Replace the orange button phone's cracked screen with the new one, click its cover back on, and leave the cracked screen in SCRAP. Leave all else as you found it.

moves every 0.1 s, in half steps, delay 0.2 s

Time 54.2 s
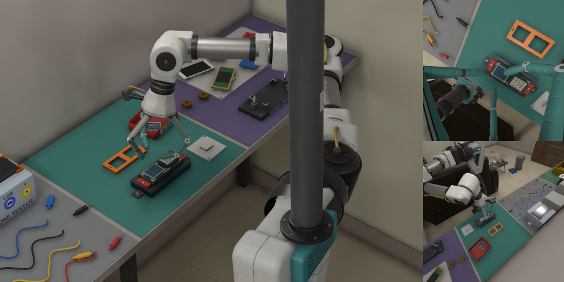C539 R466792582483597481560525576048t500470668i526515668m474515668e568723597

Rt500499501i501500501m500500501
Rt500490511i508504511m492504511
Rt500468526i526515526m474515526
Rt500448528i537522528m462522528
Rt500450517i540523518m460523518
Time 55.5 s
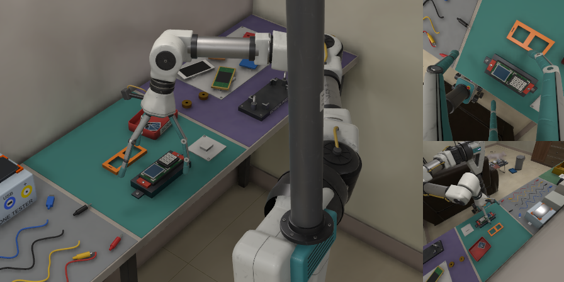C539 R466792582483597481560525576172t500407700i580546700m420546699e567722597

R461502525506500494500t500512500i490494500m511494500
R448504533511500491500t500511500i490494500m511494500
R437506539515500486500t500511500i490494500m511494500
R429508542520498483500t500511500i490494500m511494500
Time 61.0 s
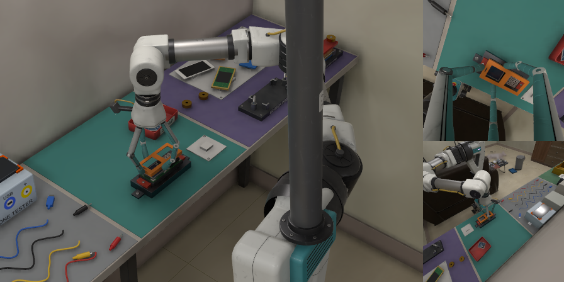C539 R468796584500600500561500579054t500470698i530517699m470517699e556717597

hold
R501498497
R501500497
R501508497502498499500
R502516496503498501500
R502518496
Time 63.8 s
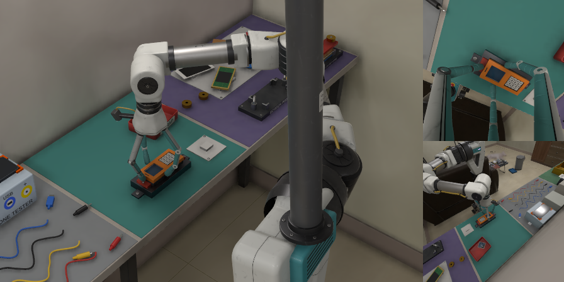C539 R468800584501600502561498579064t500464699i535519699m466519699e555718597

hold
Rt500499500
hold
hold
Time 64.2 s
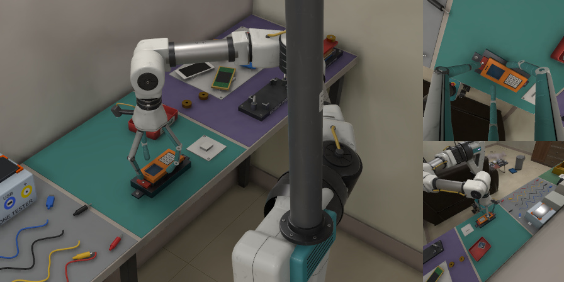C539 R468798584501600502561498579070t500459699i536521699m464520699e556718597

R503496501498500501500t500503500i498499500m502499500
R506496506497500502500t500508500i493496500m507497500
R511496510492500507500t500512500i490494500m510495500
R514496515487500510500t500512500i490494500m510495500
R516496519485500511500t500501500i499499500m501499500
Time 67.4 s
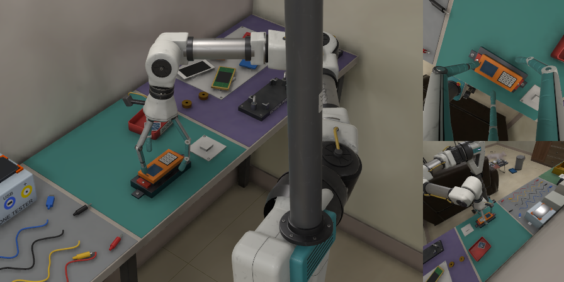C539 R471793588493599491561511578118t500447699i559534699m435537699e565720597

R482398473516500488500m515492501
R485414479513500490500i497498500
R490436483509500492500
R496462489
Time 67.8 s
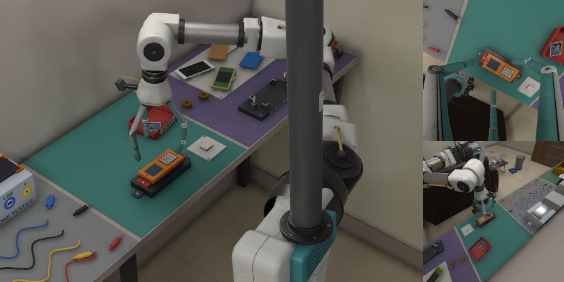C539 R469779585498600498561503579101t500444699i549528699m450529700e559713596

R498480492
hold
hold
hold
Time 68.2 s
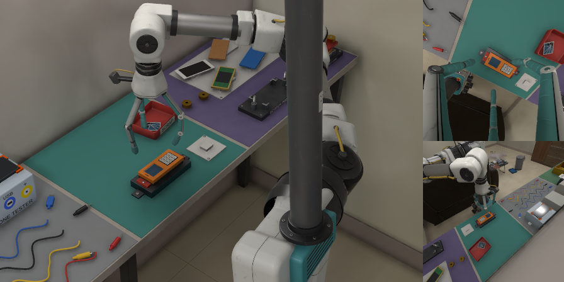C539 R468774584500600500561500579100t500444699i549528699m451528700e556710596

hold
hold
hold
hold
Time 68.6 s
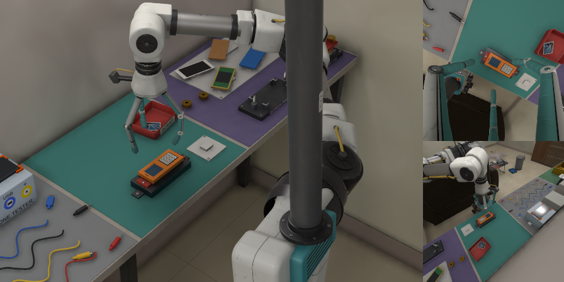C539 R468774584500600500561500579100t500444699i549528699m451528700e556710596

hold
hold
hold
hold
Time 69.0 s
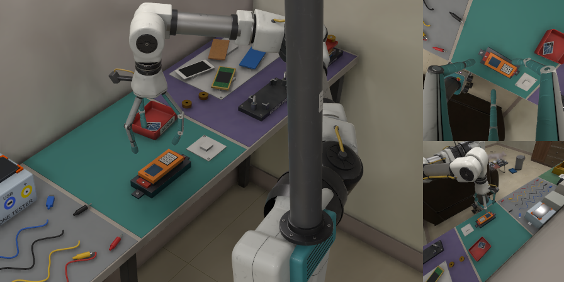C539 R468774584500600500561500579100t500444699i549528699m451528700e556710596

done
